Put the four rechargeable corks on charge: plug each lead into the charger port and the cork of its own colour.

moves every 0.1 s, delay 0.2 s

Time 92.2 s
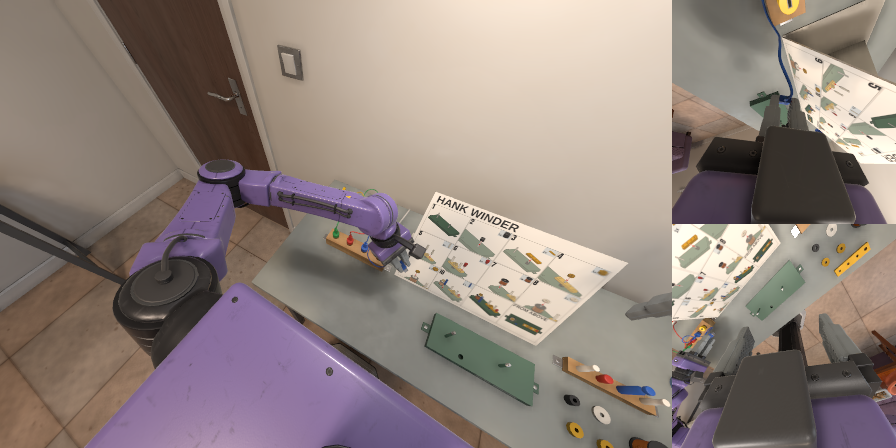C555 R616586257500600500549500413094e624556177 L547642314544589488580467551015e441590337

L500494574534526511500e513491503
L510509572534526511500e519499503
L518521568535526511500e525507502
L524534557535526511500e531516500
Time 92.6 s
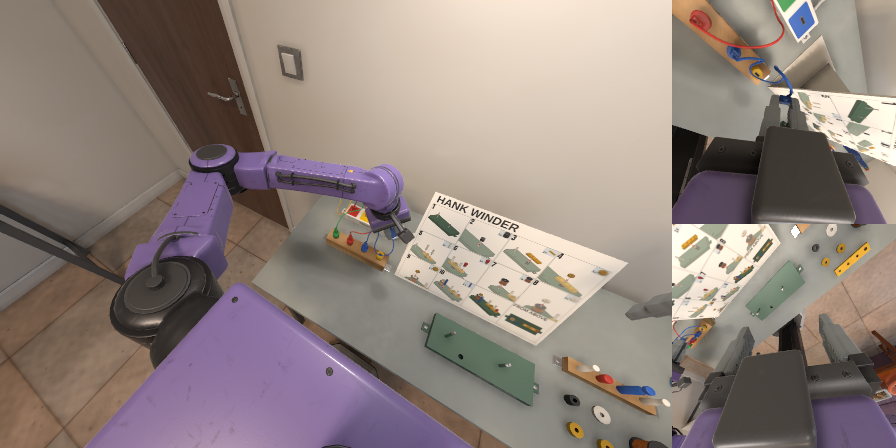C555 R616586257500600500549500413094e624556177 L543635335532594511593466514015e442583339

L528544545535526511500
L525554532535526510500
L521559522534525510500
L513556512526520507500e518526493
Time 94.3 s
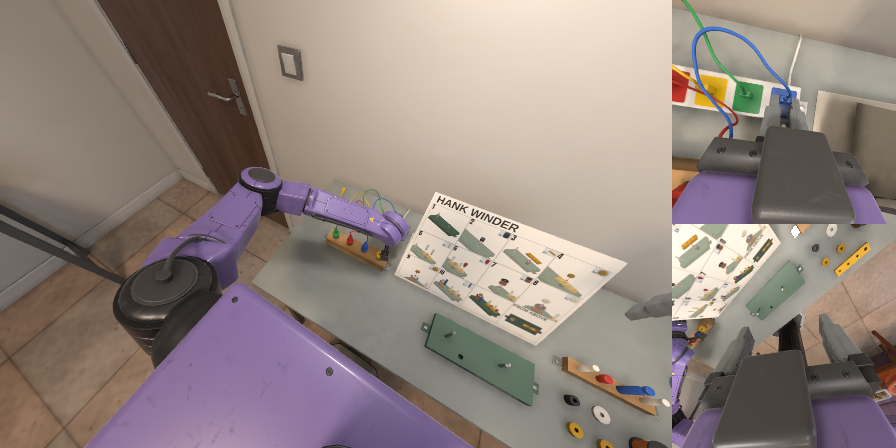C555 R616587257500600500549500413094e624556177 L555666360531577556587501450015e459596336

L499515500
L500516499
L500516500
hold
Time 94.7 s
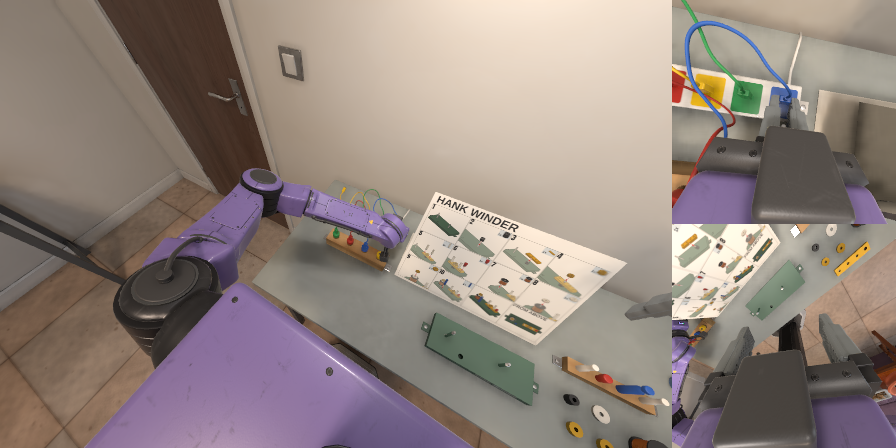C555 R617587257500600500549500413094e624556178 L555668361532576557587501450015e459597337

hold
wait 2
L500506500
L500502499
L500501499
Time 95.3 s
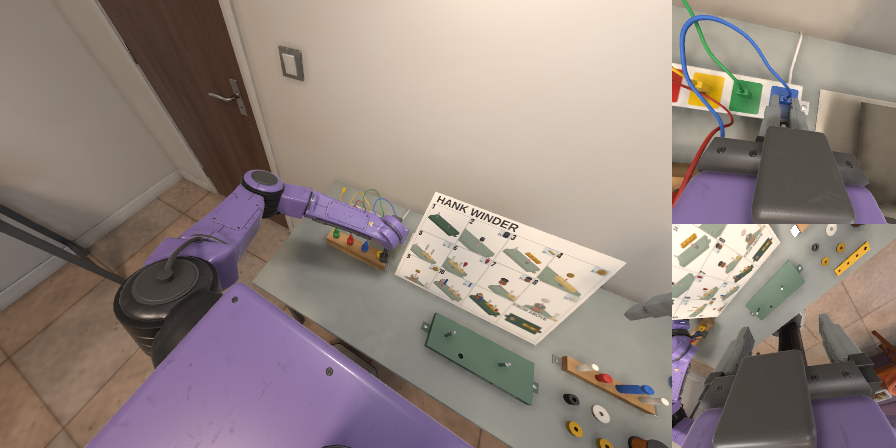C555 R617587257500600500549500413094e624556178 L555669361532575557587501450015e460598337

L500501499498500501521
hold
L500500500
hold
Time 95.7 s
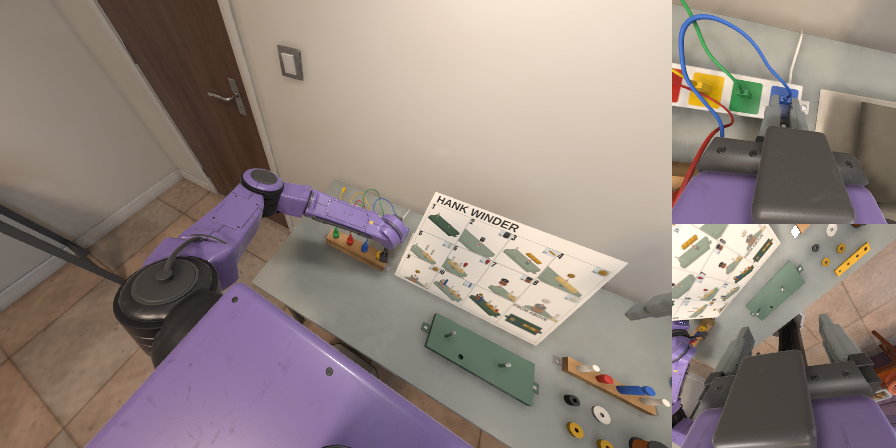C555 R616587257500600500549500413094e624556177 L555669360532577556587501450026e459597336

L499497499
L496488494
L492474487e487491504
L488453484e481484506
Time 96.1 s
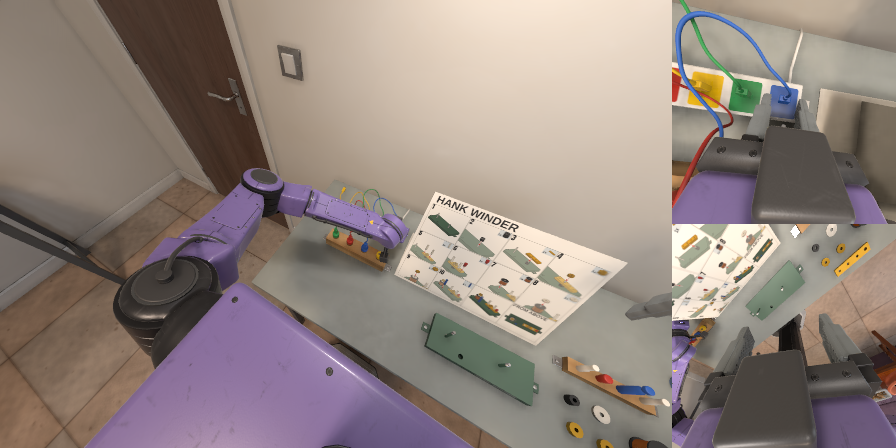C555 R616586257500600500549500413094e624556177 L555669360531577555587500450036e459597336

L486436484500501501500e480477507
L487427489502505504500
L488428494504510509500
L487437502507518516500
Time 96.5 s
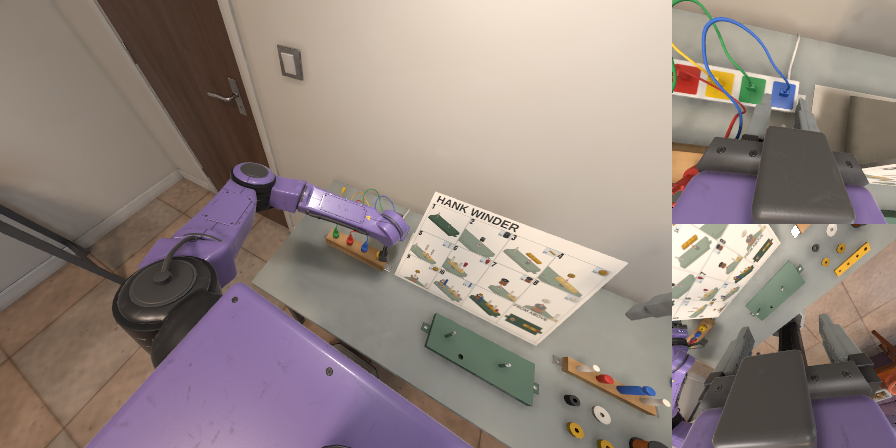C555 R616586257500600500549500413094e624556177 L552658356532577555587500450036e455593338

L484446508510525522500e484467504
L478456517512530526500e481474501
L472465523513532527500
L468475530513532527500
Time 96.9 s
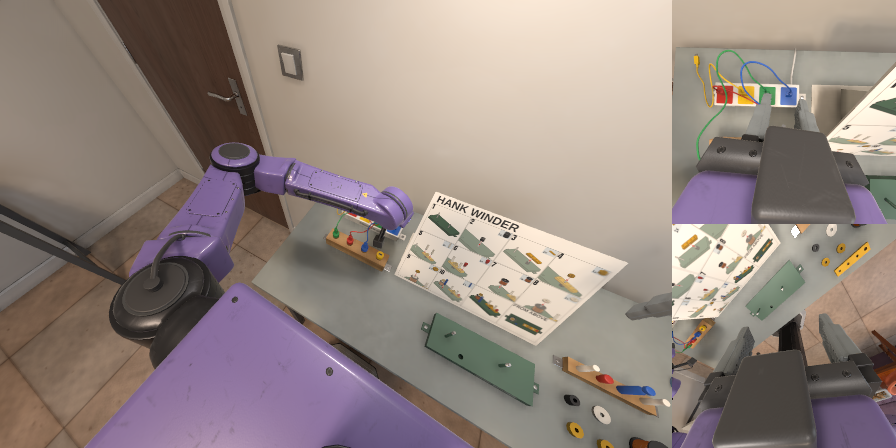C555 R616586257500600500549500413094e624556177 L548637355530578555577515438036e450581340

L465484534513532527500
L464492537512531528500e469491495
L464496538513532528500e470494494
L464498539513532528500e471498493
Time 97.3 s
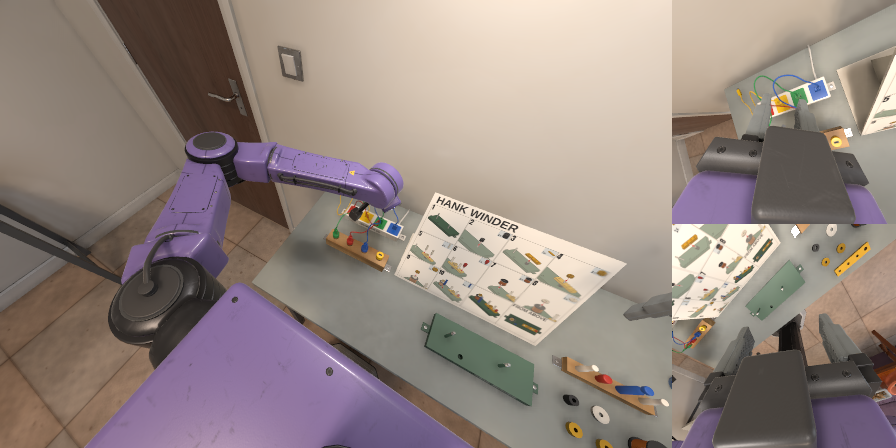C555 R616587257500600500549500413094e624556177 L539628363527578556543542421036e441576339

L464499539513532527500e472498492
L464501539513532527500e474499491
L465502540513532527500e476499492
L467507540513532528500e480501492
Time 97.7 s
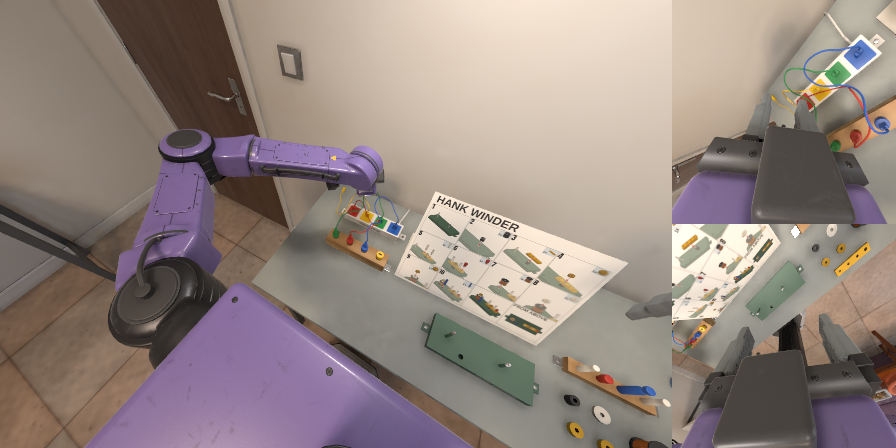C555 R616586257500600500549500413094e624556177 L527626375523578558499560420036e432574337

L470511541513532528500
L474517541513532528500
L479522541513532527500
L484528540513532527500
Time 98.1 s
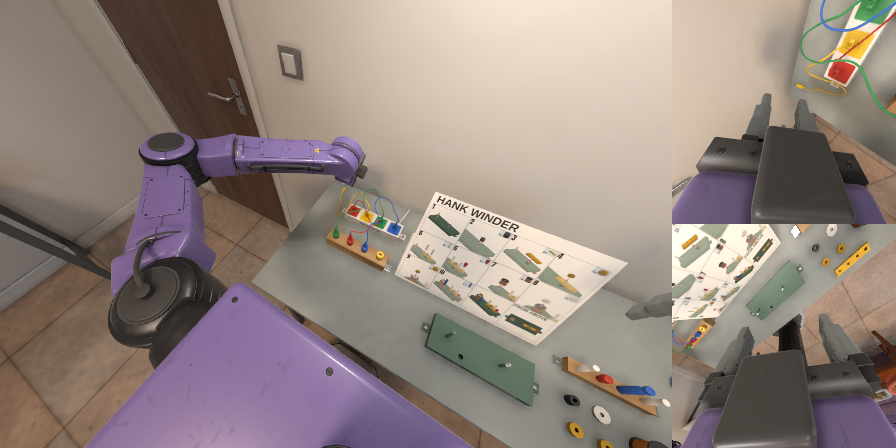C555 R616586257500600500549500413094e624556177 L517628388521576561455563437036e425574334

L489532538513532527500
L494536535513532528500
L497538533513533528500e516510506
L499540532513533528500e518513506
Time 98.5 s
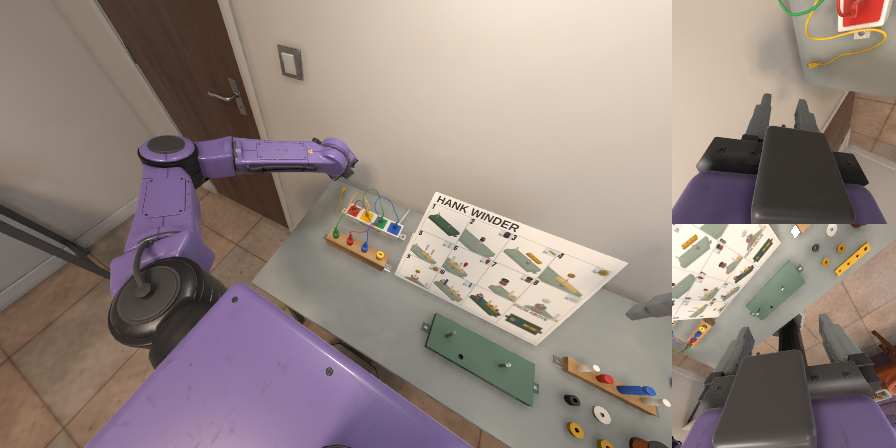C555 R616586257500600500549500413094e624556177 L511636401520574564421551466036e424575334

L500541530513533527500
L502544525513532527500
L503545519512531526500
L503544512509523520500
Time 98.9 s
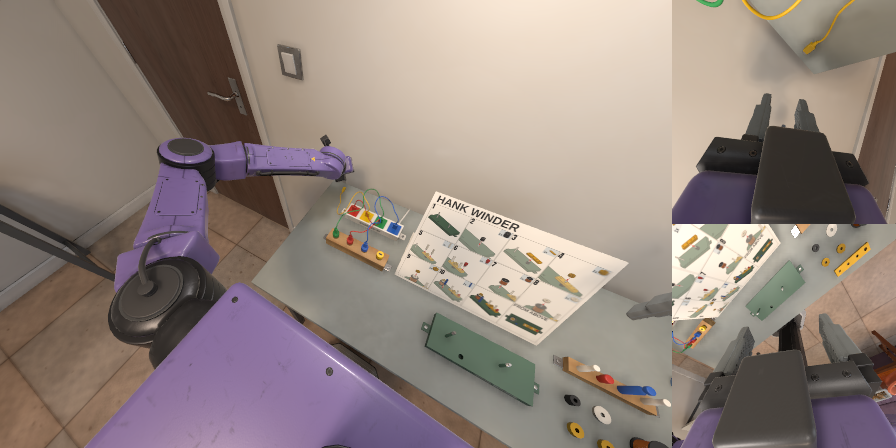C555 R616586257500600500549500413094e624556177 L510648411522571567404526503036e430578336

L503539506506515512500
L502527502
hold
L500505500
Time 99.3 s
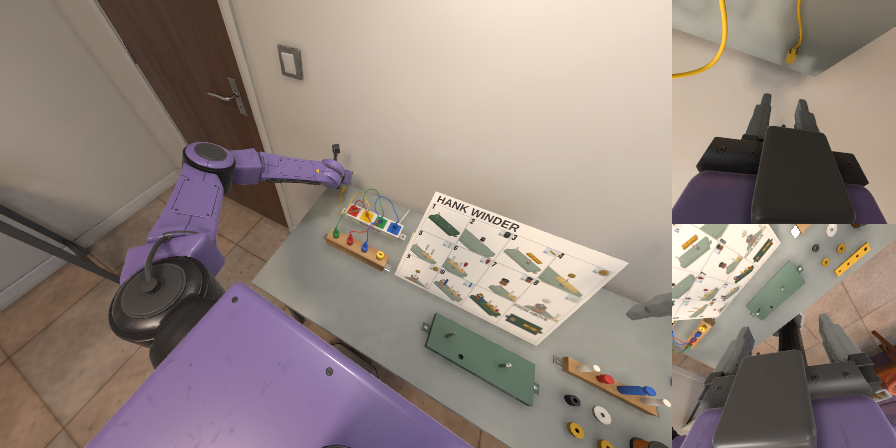C555 R616586257500600500549500413094e624556177 L511661416524569568405501532036e437582338

hold
hold
hold
hold
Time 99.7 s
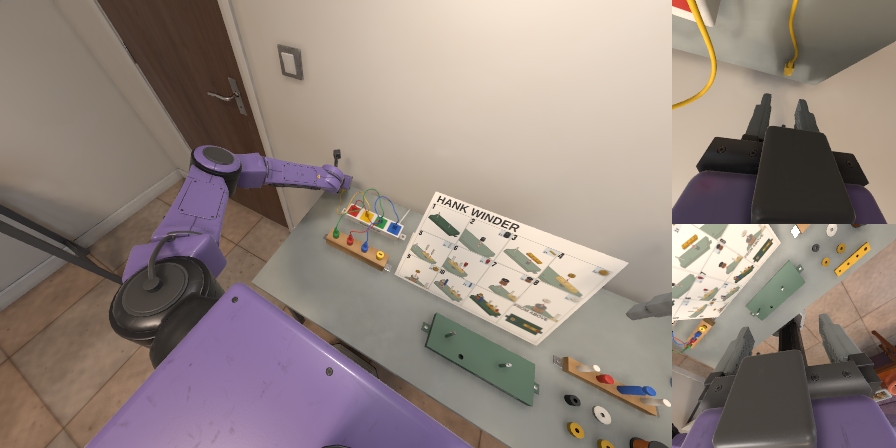C555 R616586257500600500549500413094e624556177 L511665416525569568406500534036e438584338

L500510500499501501500
L500520500498501501500
L500528500e512514500
L500527501498501501500e511515499
L500520500
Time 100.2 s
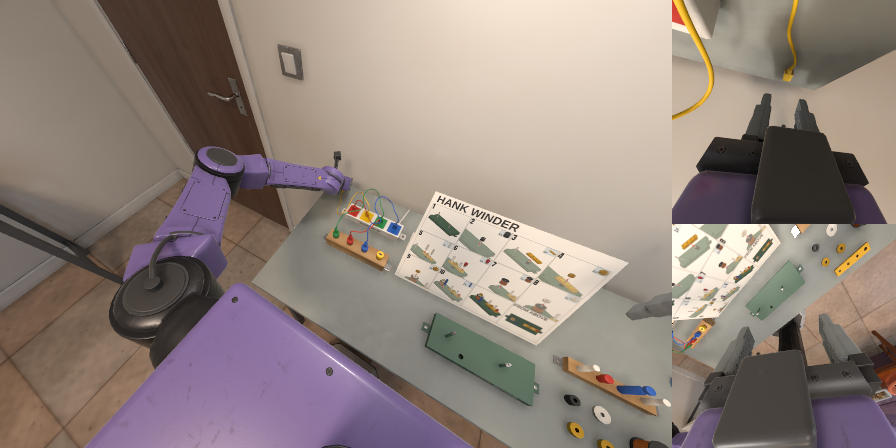C555 R616586257500600500549500413094e624556177 L511669417525570567406500535036e440584338

hold
hold
hold
hold
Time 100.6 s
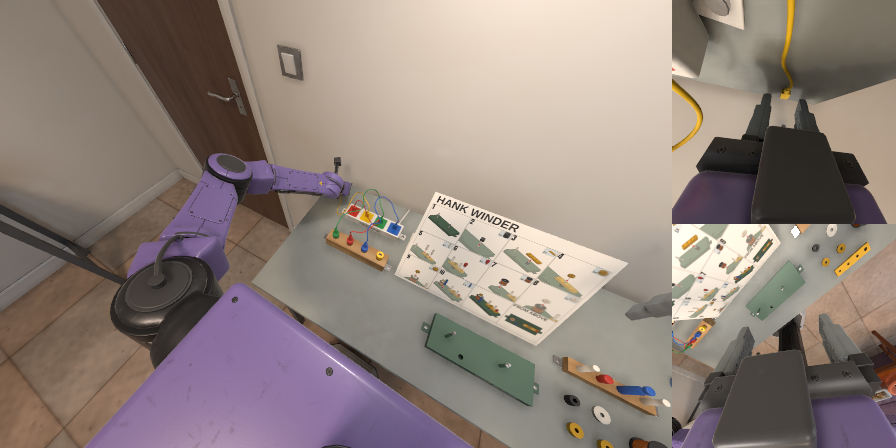C555 R616586257500600500549500413094e624556177 L511675417525571566406500535036e442589338

hold
L500504500
L500507500500500500464
L500508500
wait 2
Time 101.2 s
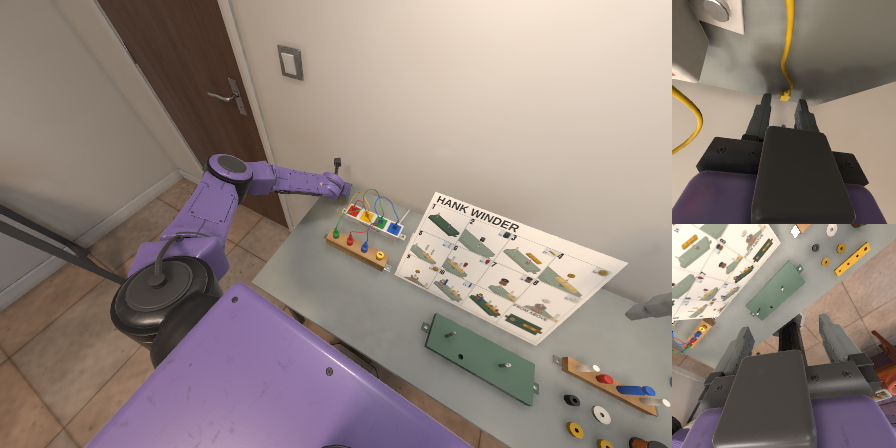C555 R616586257500600500549500413094e624556177 L511676417525571566406500535031e443589338

hold
hold
L500487500
L500471498499499498500
L501452495497492492500
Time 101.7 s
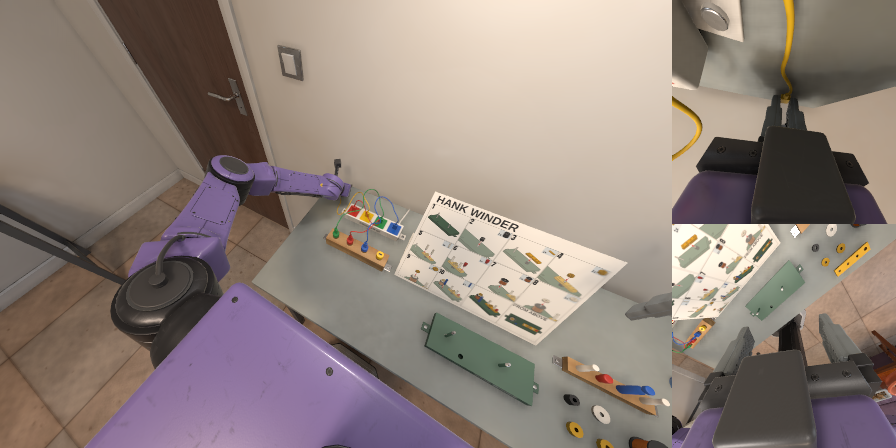C555 R616587257500600500549500413094e624556178 L511676417525571566406499535011e443590338

L502442490493484485500e472476498
L503438484490476478500e471479496
L504438479488472475500e471483494
L505440475487470473500
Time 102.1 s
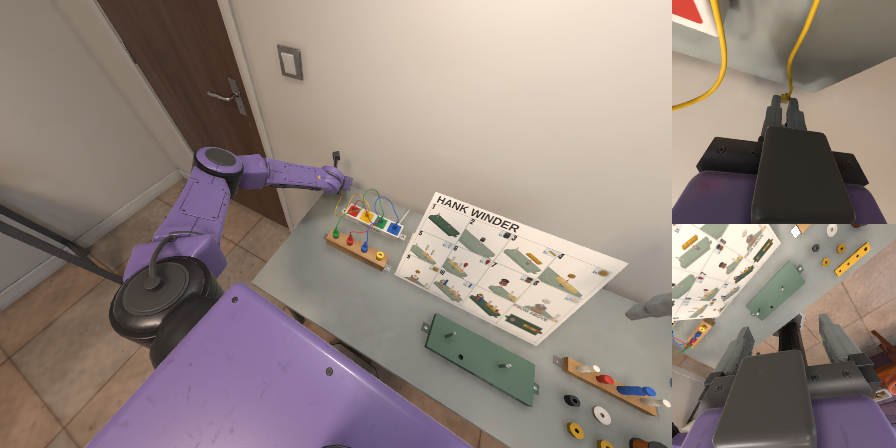C555 R616586257500600500549500413094e624556177 L511665415525571566405506530011e438584338

L506442472487470473500
L507443470487469472500
L508444467487469472500
L509448462486469472500
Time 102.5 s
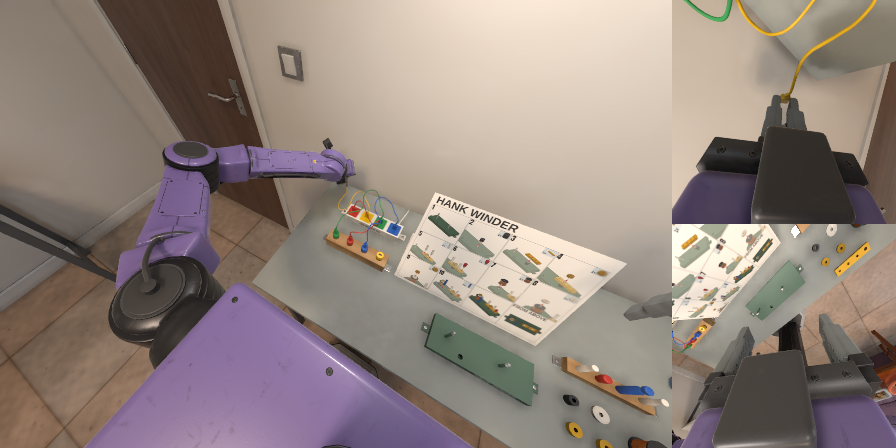C555 R616587257500600500549500413094e624556177 L512649409525572565405531502011e429579336

L511454457486470472500
L514463451486470472500
L517473446487470473500e495496498
L519484442487469473500e502500501
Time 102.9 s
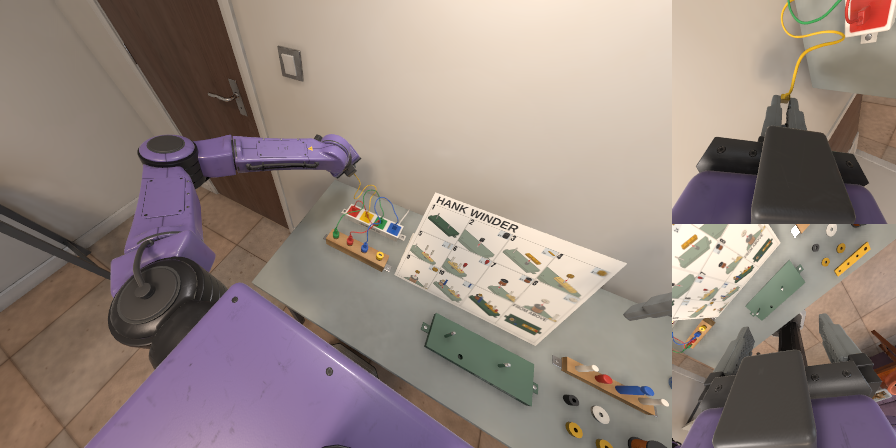C555 R616587257500600500549500413094e624556177 L515632399526573563424555467011e424574334

L520493440487469473500e507504503
L521500439486469472500
L521504438486469472500
L522506438486470472500
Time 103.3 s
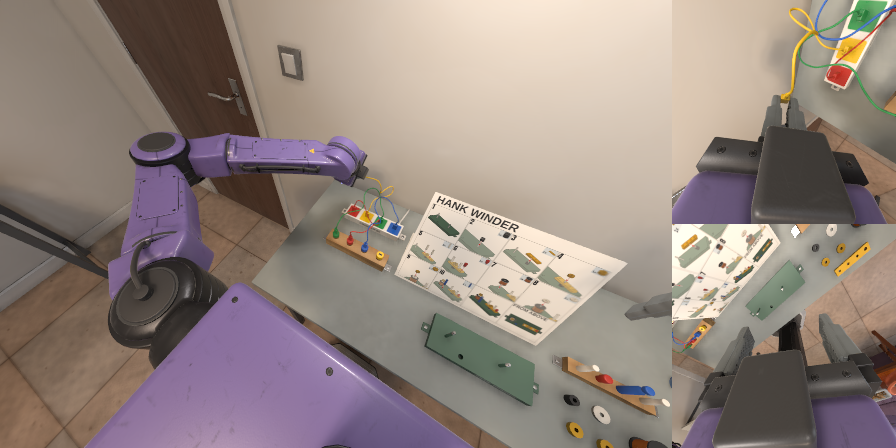C555 R616587257500600500549500413094e624556177 L521623380528574561463567436011e423573334

L522507438487470472500
L521510440487470472500
L520515441487469472500e530515509
L518524445487469472500
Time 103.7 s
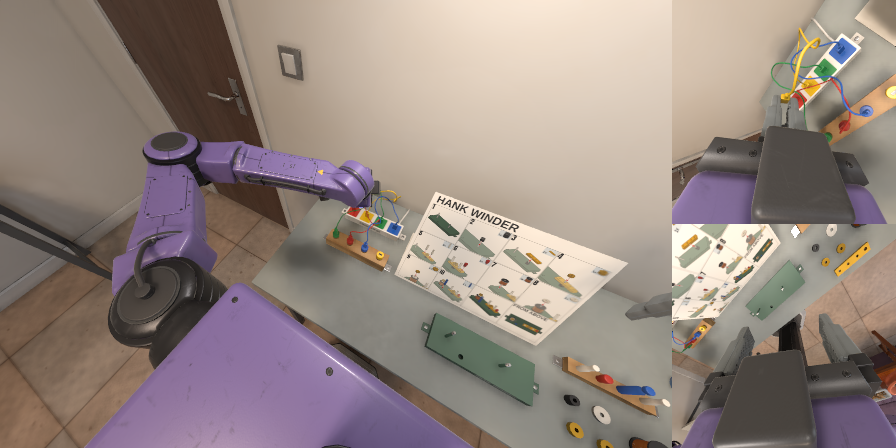C555 R616586257500600500549500413094e624556177 L527625361530574560507561421011e428574336

L516532449486469472500
L514541456487470472500
L511548462486470472500e526538499
L509554469487470472500e521544495
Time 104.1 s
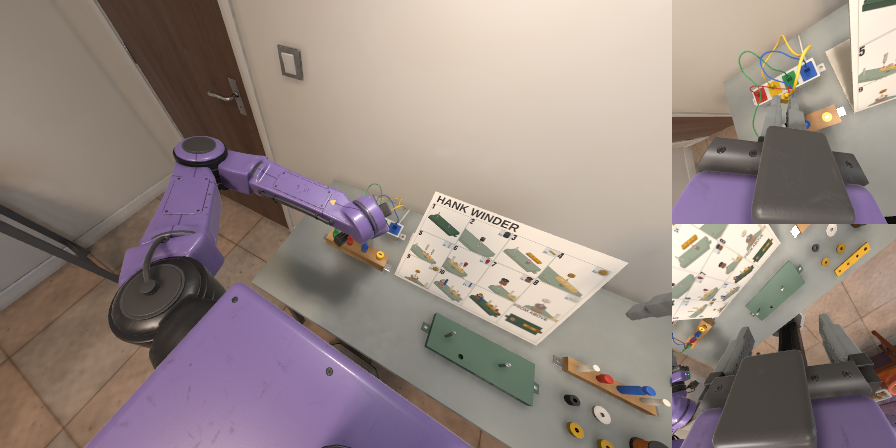C555 R616586257500600500549500413094e624556177 L533630343532573561549542424011e437579338

L506556475487471473500
L504552482490478480500
L502544489494487487500
L501529495497494494500
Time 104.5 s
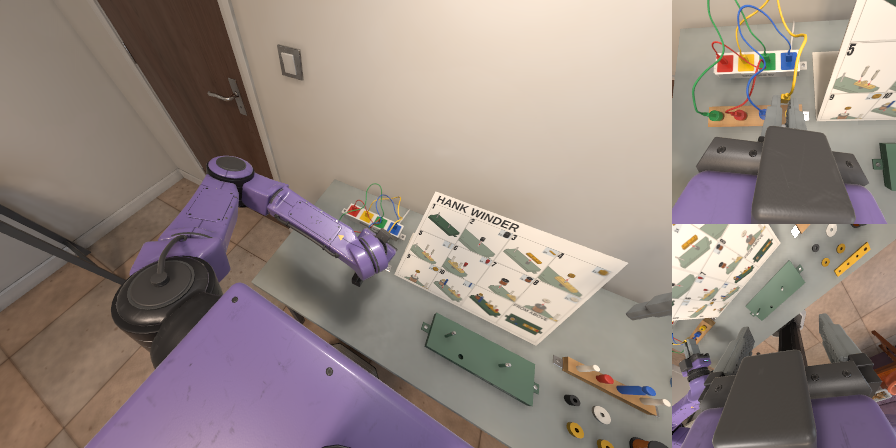C555 R616586257500600500549500413094e624556177 L537646332534571561580513441011e445591338

hold
hold
hold
hold
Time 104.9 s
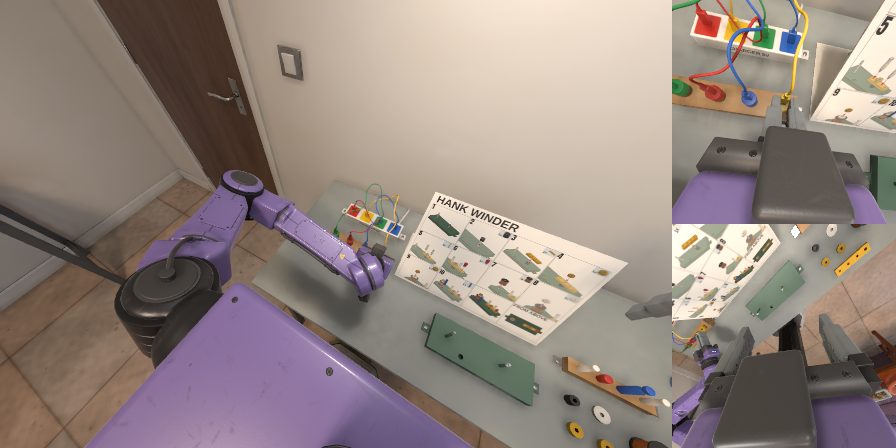C555 R616586257500600500549500413094e624556177 L537657330535571562587501451011e447598336

L500502499
L500505499
L500507499
L500508499
L500508500
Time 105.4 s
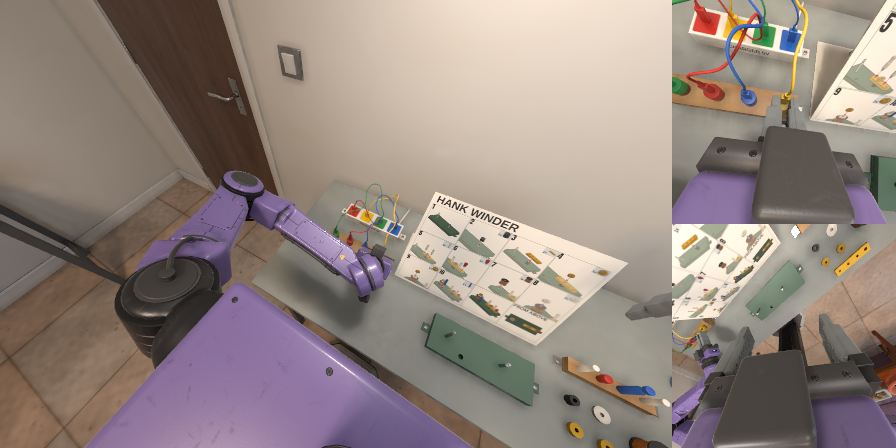C555 R616586257500600500549500413094e624556177 L537658330535571561587500451011e447598336

L500510500500501500500
L500512500
L500514500
L500513500
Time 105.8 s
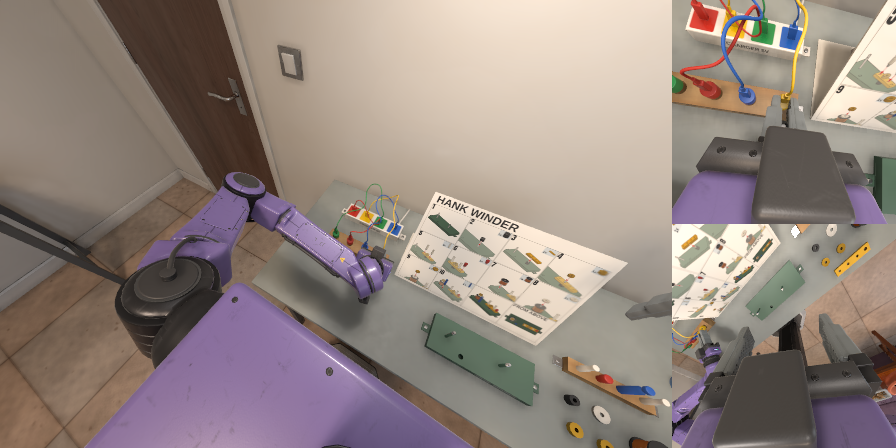C555 R616586257500600500549500413094e624556177 L538660330535570562587500451011e448599336

hold
L500510500
hold
hold
